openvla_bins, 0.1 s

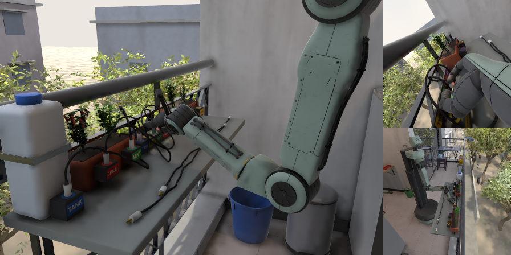R -143 -12 1100, -77 25 59, 54 -24 81, 8, tips 22 37 129, 24 76 131, 7 52 90, -13 48 80. Base. Camera 371, 0 -96 -28

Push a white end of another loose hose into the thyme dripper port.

138 127 124 128 128 128 21 128 128 128 128 129 128 128 128 128 128 128 128 128 128 128
